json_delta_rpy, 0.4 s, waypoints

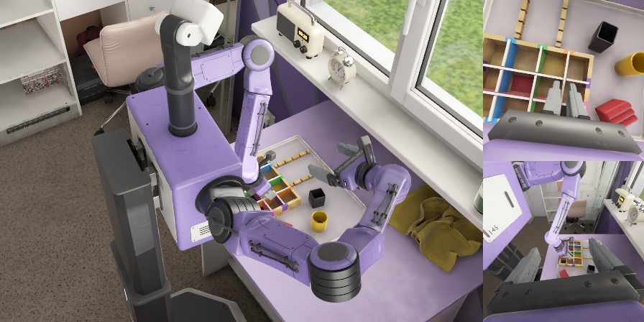R 382 -139 1185, -20 91 -37, 96 26 11, 94. L 360 101 806, 50 5 -86, 9 -100 0, 17. Base. Camera -276 -964 2276, 31 61 -73, 90 -44 1

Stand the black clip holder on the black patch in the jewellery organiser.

{"right": {"position": {"x": 0.6, "y": 0.2, "z": 0.2}}, "left": {"position": {"x": 63.0, "y": -30.5, "z": 40.0}, "rotation": {"roll": 0.5, "pitch": -4.7, "yaw": -5.3}, "grip": 0.65}}
